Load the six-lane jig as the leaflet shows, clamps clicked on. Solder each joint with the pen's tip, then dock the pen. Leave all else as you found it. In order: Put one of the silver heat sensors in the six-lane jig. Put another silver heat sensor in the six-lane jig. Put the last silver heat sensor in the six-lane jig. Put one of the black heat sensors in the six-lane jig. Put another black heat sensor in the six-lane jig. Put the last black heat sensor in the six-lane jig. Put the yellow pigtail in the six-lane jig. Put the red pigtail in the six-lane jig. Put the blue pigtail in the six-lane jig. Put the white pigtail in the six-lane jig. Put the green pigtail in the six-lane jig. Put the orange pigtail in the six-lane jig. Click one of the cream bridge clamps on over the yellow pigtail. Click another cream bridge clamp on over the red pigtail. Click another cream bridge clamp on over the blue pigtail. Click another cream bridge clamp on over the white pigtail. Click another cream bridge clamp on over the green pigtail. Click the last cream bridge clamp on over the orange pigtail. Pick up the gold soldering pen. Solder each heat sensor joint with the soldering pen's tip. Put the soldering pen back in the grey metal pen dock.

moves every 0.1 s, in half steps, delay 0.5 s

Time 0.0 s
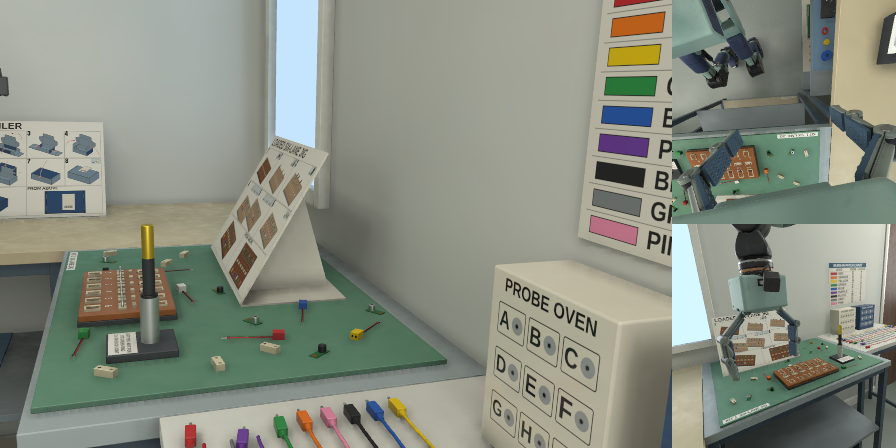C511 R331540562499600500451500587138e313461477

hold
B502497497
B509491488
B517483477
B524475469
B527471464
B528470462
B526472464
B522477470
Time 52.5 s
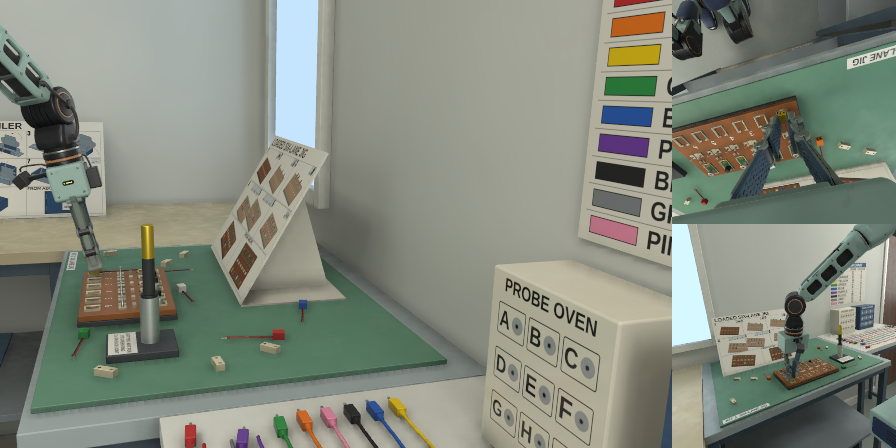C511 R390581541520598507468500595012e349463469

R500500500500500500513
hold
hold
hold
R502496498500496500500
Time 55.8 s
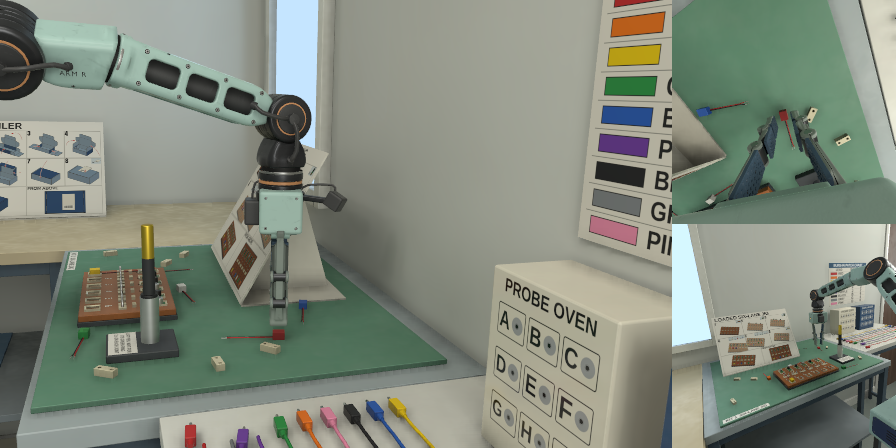C511 R481581482499600501510501401026e404493444

R500512500500500500500
R500504498
hold
hold
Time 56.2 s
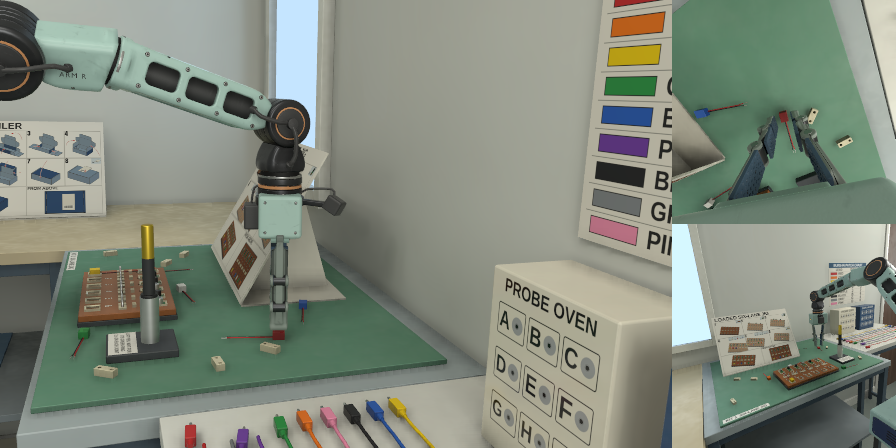C511 R481583482500600501510501401026e404493444

R500500500500500500480
hold
hold
hold
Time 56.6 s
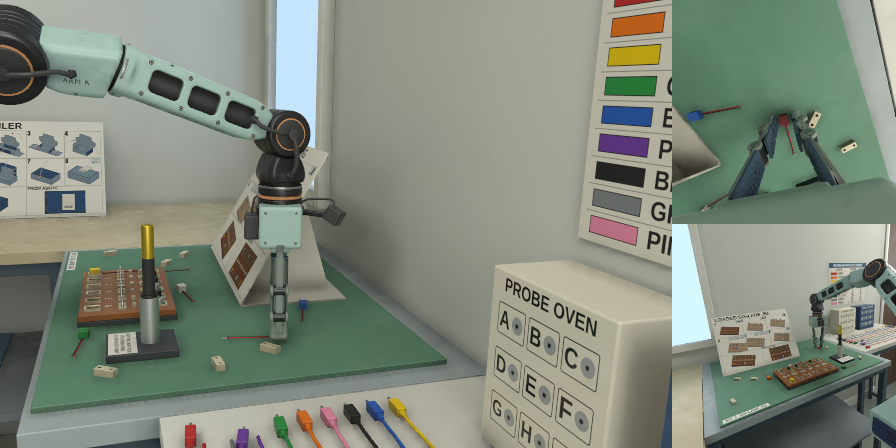C511 R481586482500600500511500401026e405494445

hold
hold
R498482502500508500500
R494450503500524500500
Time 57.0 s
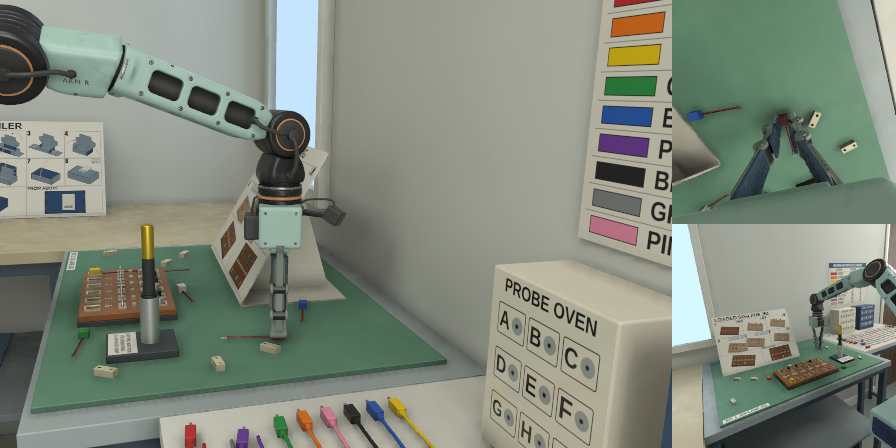C511 R481587482500600500511500401013e405494445

R474436515500546500500
R442446534500570500500
R418466549500584500500
R408484554500586502500
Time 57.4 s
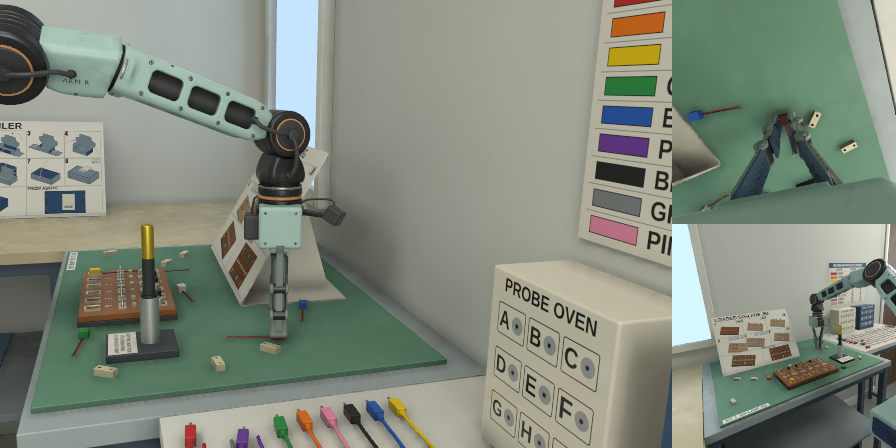C511 R481586482499600500510500401012e405494445

R405496556500588502500
R408500554500588502500
R408500554500588502500
R408498554502588502500
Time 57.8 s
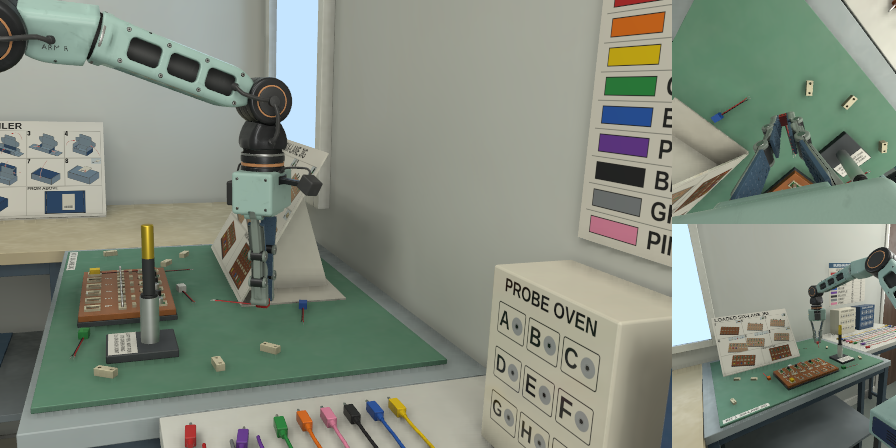C511 R472575487500600500469501405012e398486447

R405498556502590500500
R408498554500588500500
R405500556500590502500
R407500556502590502500
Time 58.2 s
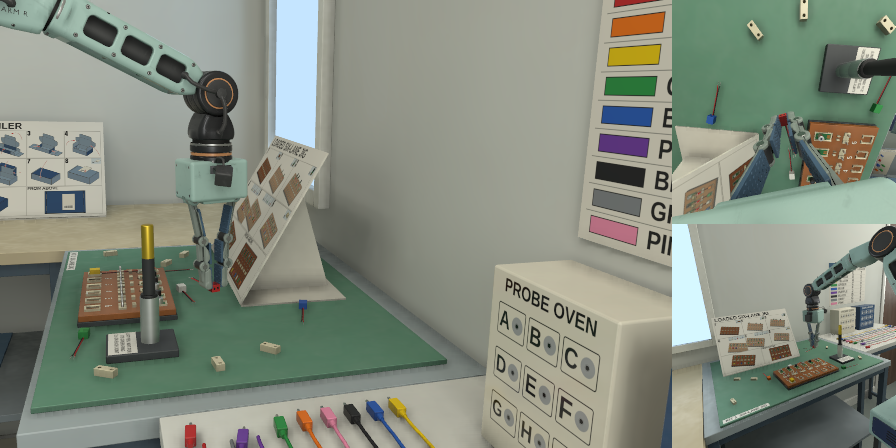C511 R454574498500600500421500439012e383474455

R408500554502588502500
R405500556502588502500
R410502554500586502500
R410504552500586502500
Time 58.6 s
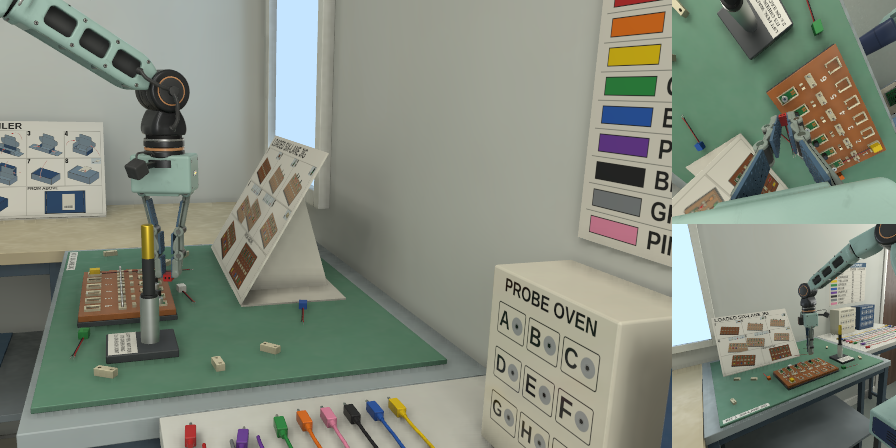C511 R433573509501600500400501501012e369467461

R423512546502572502500
R444520534502546500500
R470524519502524502500
R487522509
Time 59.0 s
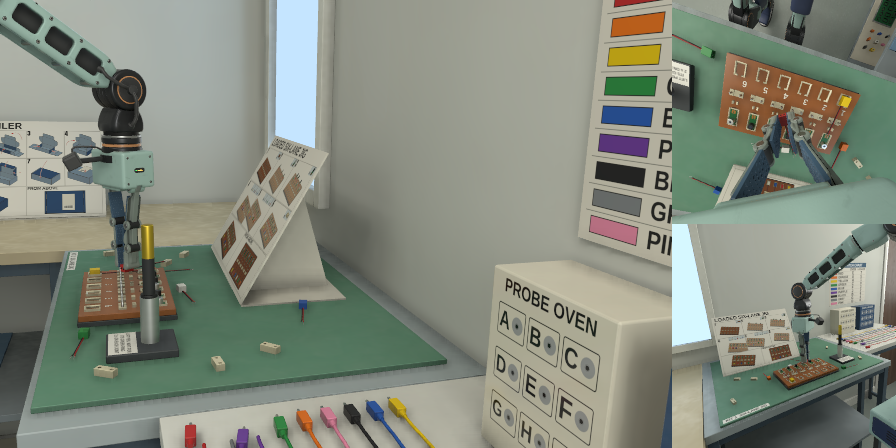C511 R409573523500600500428500570012e358464464

R498516502
hold
hold
hold
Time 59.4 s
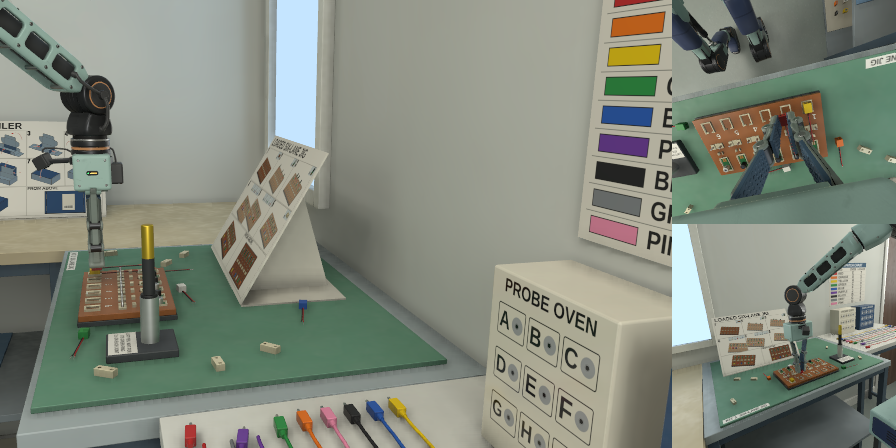C511 R394577531500600500466500594012e353463467

R500502500
R500504500
R500506500
R500506500
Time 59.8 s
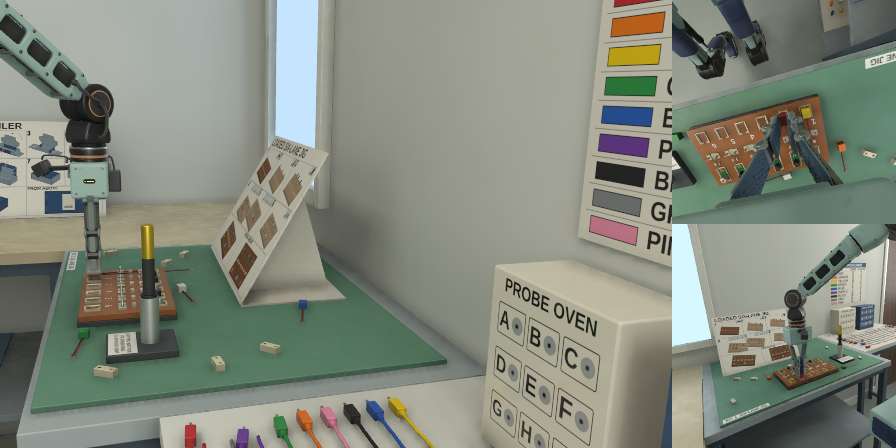C511 R393579532499600500468499595012e354464468

R500506500
R500506500
R500504500
hold
hold
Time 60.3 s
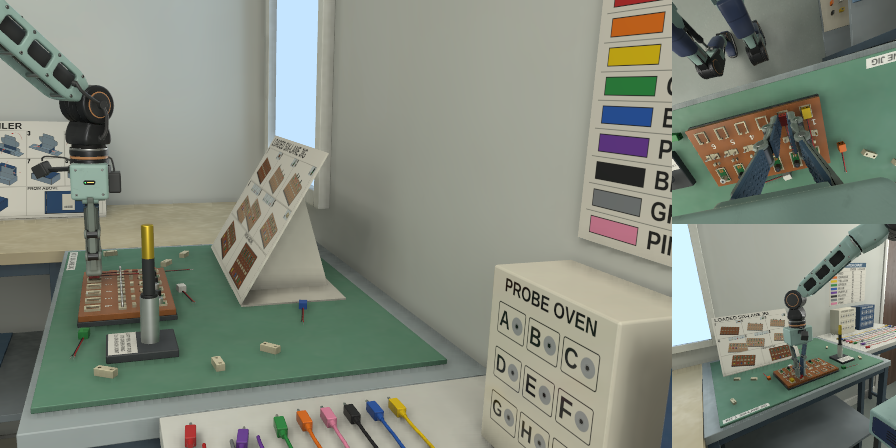C511 R394580532499600500468499595012e355464468

R500500500500500498513
hold
hold
hold
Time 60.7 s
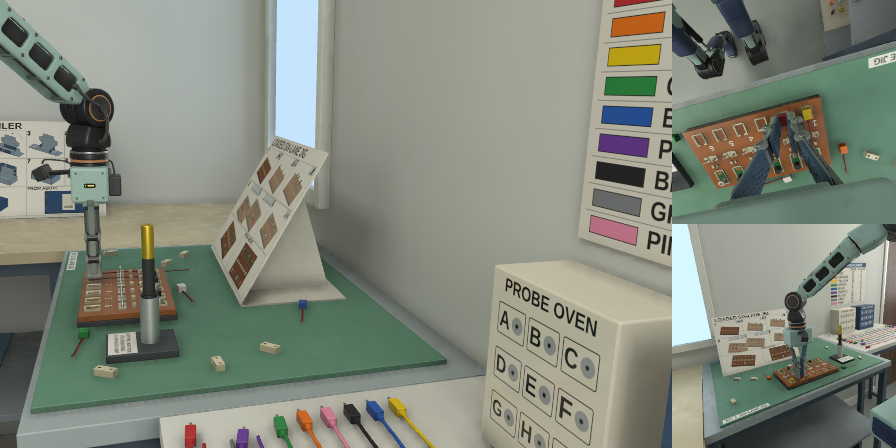C511 R394581532499600500468499595012e355464469

R506484497502506500500
R519456490504518500500
R547444477508534499500
R587450461512552497500
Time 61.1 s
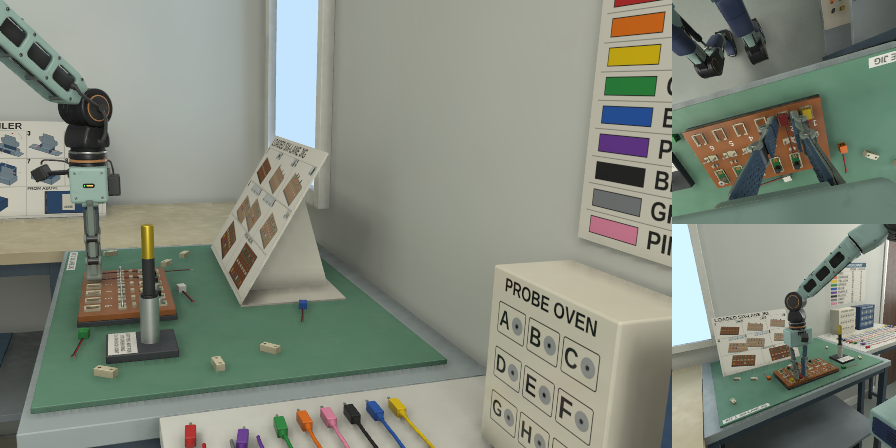C511 R394581532500600501468499595026e355464468

R610462450516562502500
R618468449518564504500
R621472447518564504500
R618478449517564506500
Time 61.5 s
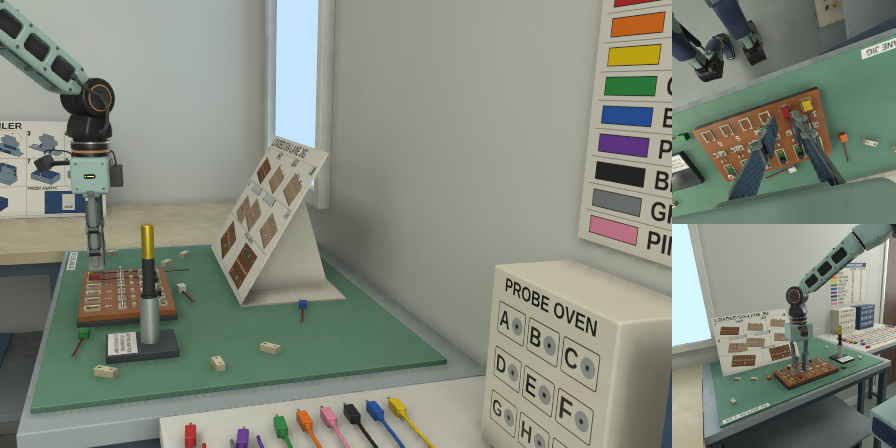C511 R397575530500600503477497597026e353463466

R622484451519564510500
R624492455521562514500e576524490
R625508461520562516500
R624530467520562520500
